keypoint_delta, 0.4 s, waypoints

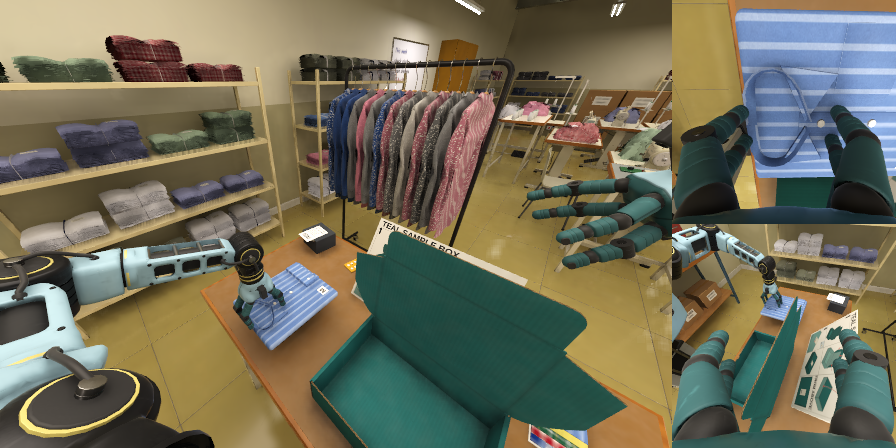R 316 175 273, -78 53 32, 39 2 92, 112, tips 19 -66 131, 19 66 131, -19 66 131, -19 -66 131. L -212 553 405, 0 100 0, 69 1 73, 86, tips 19 57 134, 19 -45 132, -19 -45 132, -19 57 134. Base. Head 29 33. Camera 671, 0 54 84, 100 0 0

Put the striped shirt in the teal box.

R500500500500500500500500500 L499499499490500489514502515t500490502i500520499m500520499r500479503 B500500500 E428593
